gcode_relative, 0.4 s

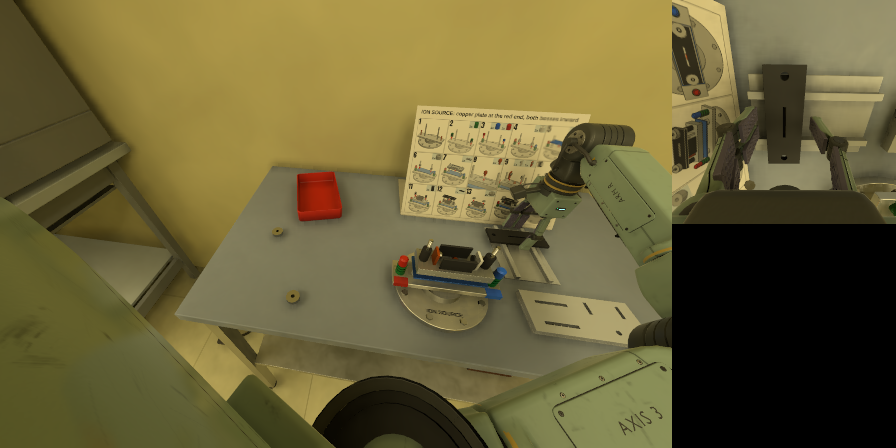R 828 -134 886, 0 0 -100, -91 -42 0, 66. Base. Head 33 45. Camera 224 44 1329, 59 39 -71, 55 -84 0

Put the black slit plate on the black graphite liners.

G91 G1 X0.0 Y0.2 Z-1.2 A0.0 B0.0 C0.0 S40.4
